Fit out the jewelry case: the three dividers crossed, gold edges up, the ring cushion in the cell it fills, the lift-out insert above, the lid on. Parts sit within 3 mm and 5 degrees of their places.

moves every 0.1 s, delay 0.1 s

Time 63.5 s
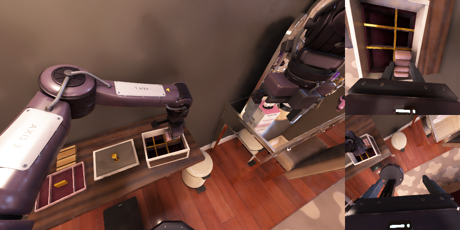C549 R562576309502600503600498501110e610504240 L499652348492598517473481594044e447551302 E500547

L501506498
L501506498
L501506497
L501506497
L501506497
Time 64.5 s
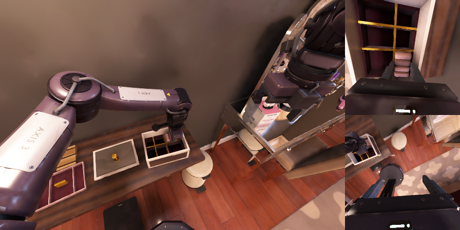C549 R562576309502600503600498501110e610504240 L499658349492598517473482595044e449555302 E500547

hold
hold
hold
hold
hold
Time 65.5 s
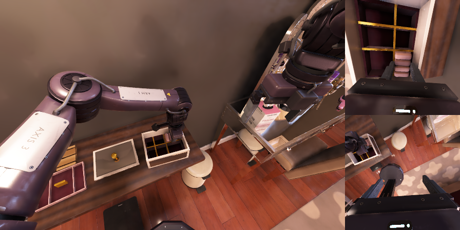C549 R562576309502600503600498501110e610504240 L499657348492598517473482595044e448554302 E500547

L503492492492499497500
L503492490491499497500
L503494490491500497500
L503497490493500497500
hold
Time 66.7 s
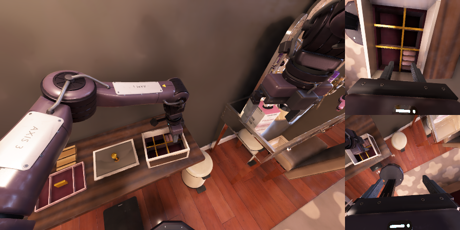C549 R562576309502600503600498501110e610504240 L500653345500600500472500596048e446554302 E500547

hold
hold
hold
L500501497 B500501498
L497501498499499501500 B499502494
L493500499499497501500 B497503489
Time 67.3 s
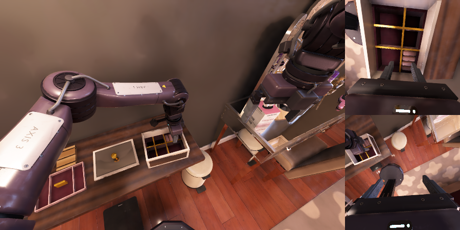C549 R562577309502600503600498501110e610504240 L500654345500600500472500596048e446554302 E500547

L491500499500497500500 B496505485
L490500499500497500500 B496506483
L488501499500496500500 B496506482
L488501499500496500500 B496506482
L490502499499497501500 B496506483
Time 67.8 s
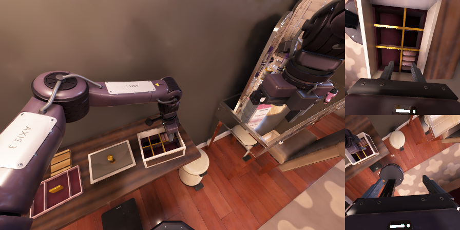C549 R561576309502600503600498501110e610504241 L494653346500600500466500594048e441554302 E500547

L494501500499497501500 B497504486
L497501499 B498503491
B499501496
L501502498
hold
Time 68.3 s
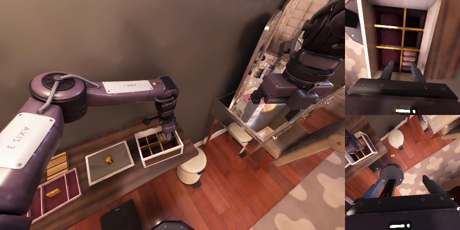C549 R562576310502600503600498501110e611504241 L492654348500600499463501593048e441555302 E500547

L501501497
hold
hold
hold
hold
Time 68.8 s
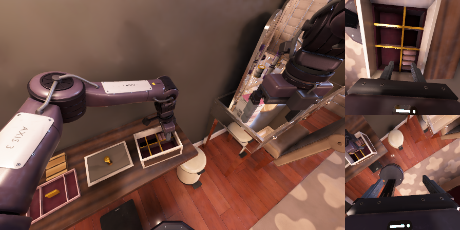C549 R561577309502600503600498501110e610504240 L491654347500600499463501593048e439554301 E500547

hold
hold
R502502498500500500500 L501501497 E501500
E514504
E537512
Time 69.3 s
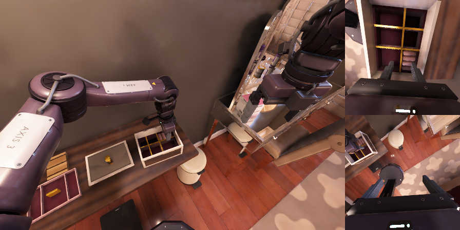C549 R561577309502600503600498501110e610504240 L492654348500600499463501593048e440554302 E500547

E560520
E566522
R503499496 L500500496 E550517
hold
hold
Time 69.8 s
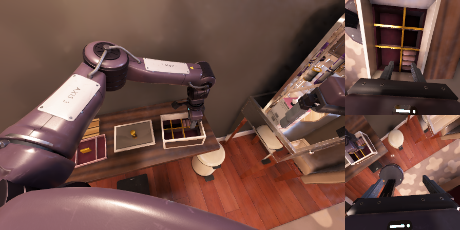C554 R580575290503600502597498474110e608502210 L524652345499600499490501599048e461553315 E516553

hold
hold
hold
hold
L500498496
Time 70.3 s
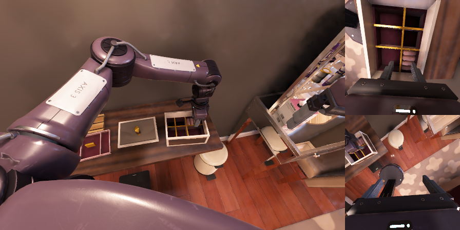C555 R582575288503600502596498472110e608502208 L526651345499600499492501600048e464552316 E517553

L499495496
L499491497
L497488496
L493487495500499500500
L489489494
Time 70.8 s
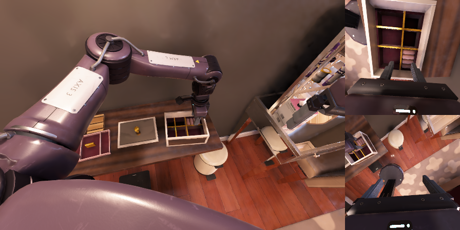C555 R582575288503600502596498472110e608502208 L525647345499600499492501600048e462550317 E517553

L483493494500498500500
L477498493
L471501491500498501500
L466501489500498501500
L460500488500498500500
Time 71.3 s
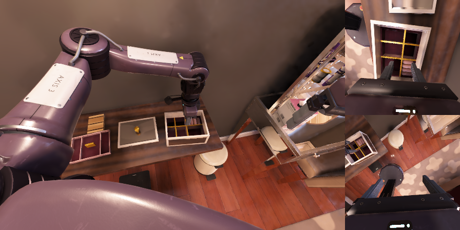C555 R582575288503600502596498472110e608502208 L513644342500600500489500599048e450548318 E517553

L454501487499498500500e457499496
L448501486499498500500
L443500486500498501500
L441502485500498501500
L440504484500498500500
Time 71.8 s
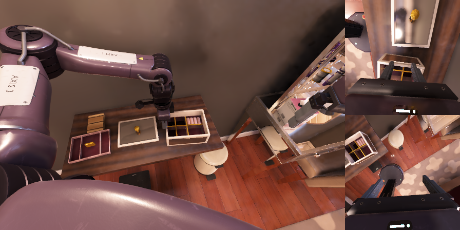C555 R582574288503600502596498472110e609502208 L485643337500600500485500599048e424545314 E517553

L440505485500498500500e452505474
L440507485499498501500
L441509485499498501500
L441510484500497501500
L441509485
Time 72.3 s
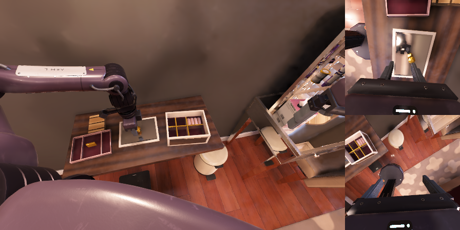C555 R583575289503600502596498472110e611502209 L453648331500600500481500598048e396549298 E517553

L440509485500498500500
L442509485499498500500
L445510485499497501500
L451510487500497501500
L457509488
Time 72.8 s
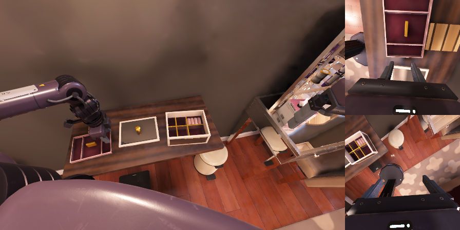C555 R584575289503600502596498472110e611502209 L421653324500600500477500597048e378556270 E517553

L464509489500498500500
L470509491500498500500
L476507493500498500500
L482506493500498500500
L489504494
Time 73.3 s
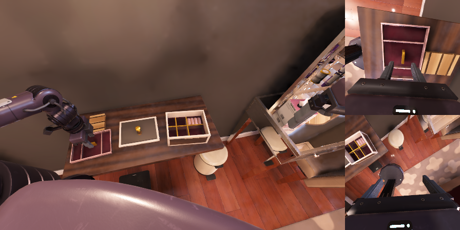C555 R584575289503600502596498472110e611502209 L403658321501600500474500597048e374558255 E517553

L494503496500499500500
L498501497
hold
hold
L502502496
L501505496
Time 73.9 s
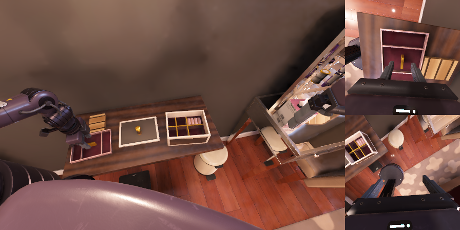C555 R584575289503600502596498472110e611502209 L400659320501600501473500596048e374558253 E517553

L501508496499500501500
L501511497
L501513497
L501512497
L501509496
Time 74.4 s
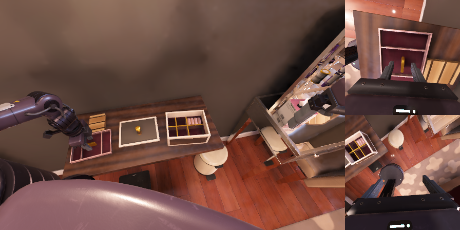C555 R584575289503600502596498472110e611502209 L400663320500600500473500596048e375557256 E517553

L501506496
hold
hold
hold
L501500497500499500460
L501500497500499500460
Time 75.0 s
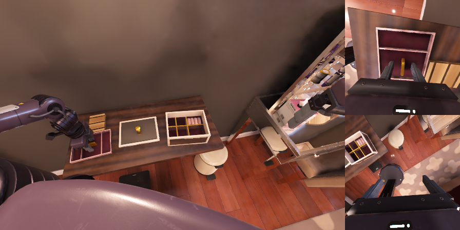C555 R584575289503600502596498472110e611502209 L400666320500600500473500596048e375557257 E517553

L501500496500500500460
hold
L501500497500500500465
hold
hold
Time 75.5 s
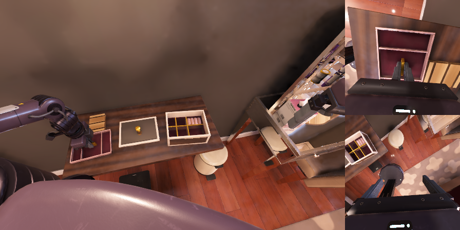C555 R584575289503600502596498472110e611502209 L400666320499600500473500596008e375557257 E517553

hold
hold
hold
L501498497
L501494497
L502485497
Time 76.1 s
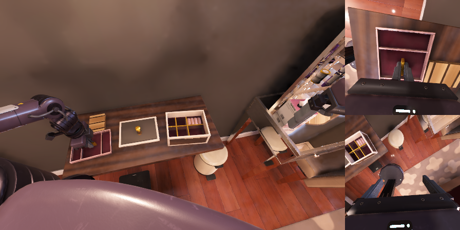C555 R584575289503600502596498472110e611502209 L400666320499600500473500596007e375557257 E517553

L503476497
L505467497
L510460498499501499500e502503511
L516459500499502499500e502501518
L521461501
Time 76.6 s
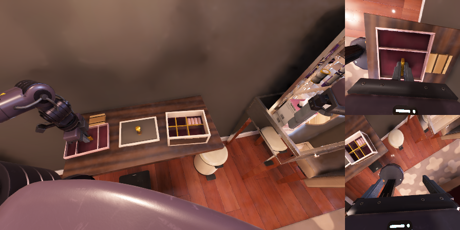C554 R584575289503600502596498472110e611502209 L403649321500600501474499596007e374558252 E517553

L527469502499502500500
L530479504e505490537
Re486487527 L529486503500502500500e507486537
L520493500e505490530
L513499498e506498522
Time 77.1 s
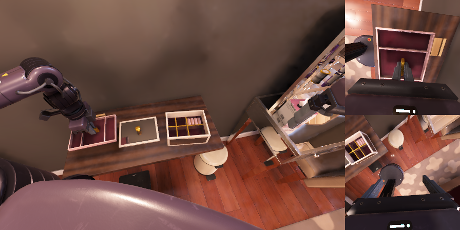C555 R584575289503600502596498472110e611502209 L416636323499600500477500597007e375555259 E517553

L508499499e504500520
L506499499
L507499499
L508499499
L508500499
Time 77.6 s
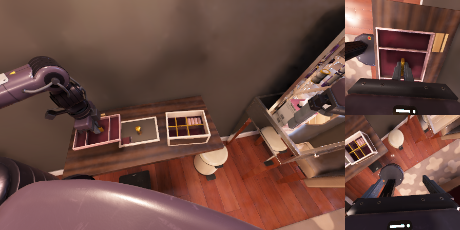C555 R584575289503600502596498472110e611502209 L420636323500600500477500597007e376554263 E517553

L507500498500501500500
L507499498
L507499499
L507499499
L508499499
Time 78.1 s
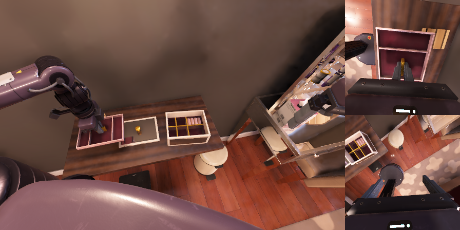C555 R584575289503600502596498472110e611502209 L423636324500600500478500598007e377554266 E517553

L509500499
L509500498
L508500498
L510499499
Re486487526 L527498503500501500500e514492534
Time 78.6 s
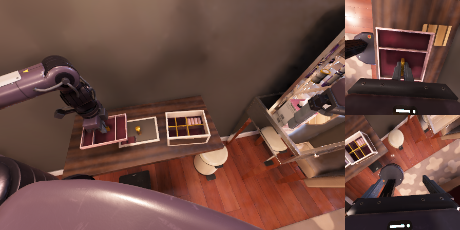C555 R584575289503600502596498472110e611502209 L426637324500600500478500597007e377554268 E517553

L548498507500502500500e525482552
L564497512500503501500e537473567
L567497512e546473566
L566500509500502500500e547483554
L565500508500502499500e548491546
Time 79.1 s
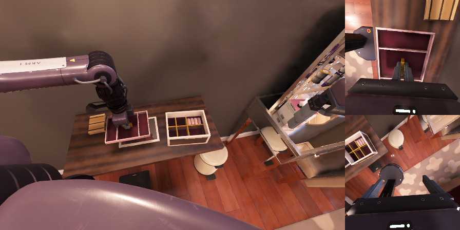C555 R584575289503600502596498472110e610502209 L453636329499600500481500598007e391546291 E517553

L563499507500502499500e552495541
L562499507500502499500e553496535
L561500507500502499500
L559500507500502499500
L554501506500502500500
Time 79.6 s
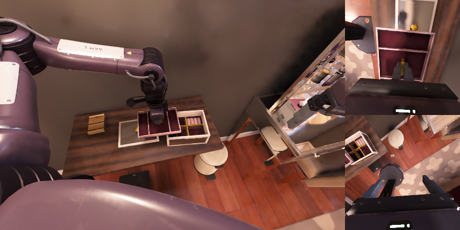C555 R583575288503600502596498472110e609502208 L486636335499600500485500599007e418540311 E517553

L548503506500502500500
L542505505500502499500
L535507503500502499500e535509506
L529507502500502500500e531508504
L522508500501502500500e527508502
